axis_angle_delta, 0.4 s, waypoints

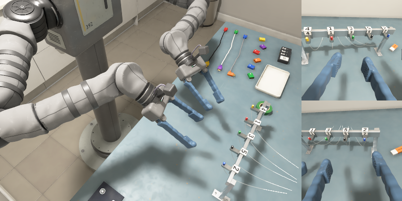R 639 -204 198, 81 18 -56, 22 -98 -1, 80. L 644 -51 170, 84 -31 -44, -34 -94 0, 40. Camera 718 -556 750, -34 53 -78, 84 55 0

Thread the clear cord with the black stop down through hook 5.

done
